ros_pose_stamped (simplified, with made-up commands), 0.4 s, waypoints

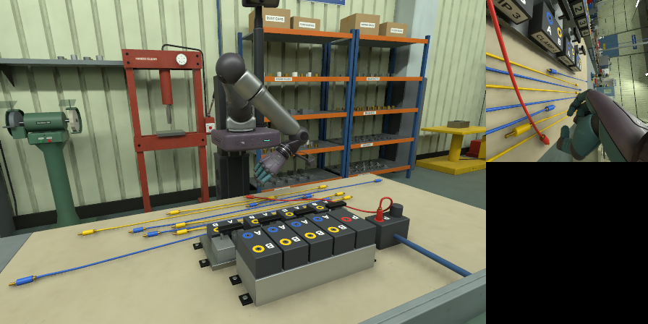R 380 -54 891, -43 -44 -79, 70 -71 2, 10, tips 18 29 106, 18 65 108, 7 43 74, -10 41 66, -21 39 60. Base. Camera 1193 -436 1212, -90 35 -25, 37 93 -3
pose: {position: {x: 0.3800, y: -0.0541, z: 0.8914}, orientation: {x: 0.876, y: 0.355, z: -0.298, w: 0.132}}
gripper: {position: 0.0099}
thumb: {thumb_x: 0.0176, thumb_y: 0.0293, thumb_z: 0.1064}
index: {index_x: 0.0176, index_y: 0.0650, index_z: 0.1076}
middle: {middle_x: 0.0067, middle_y: 0.0433, middle_z: 0.0744}
ring: {ring_x: -0.0097, ring_y: 0.0406, ring_z: 0.0664}
little: {little_x: -0.0215, little_y: 0.0392, little_z: 0.0595}
base: {forward: 0.0000, left: 0.0000, turn_left: 0.000}

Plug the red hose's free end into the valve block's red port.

pose: {position: {x: 0.3295, y: -0.0742, z: 0.8609}, orientation: {x: 0.855, y: 0.351, z: -0.354, w: 0.146}}
thumb: {thumb_x: 0.0175, thumb_y: 0.0290, thumb_z: 0.1066}
index: {index_x: 0.0172, index_y: 0.0655, index_z: 0.1079}
middle: {middle_x: 0.0067, middle_y: 0.0433, middle_z: 0.0746}
ring: {ring_x: -0.0097, ring_y: 0.0406, ring_z: 0.0660}
little: {little_x: -0.0211, little_y: 0.0393, little_z: 0.0586}
base: {forward: -0.0006, left: 0.0002, turn_left: 0.000}
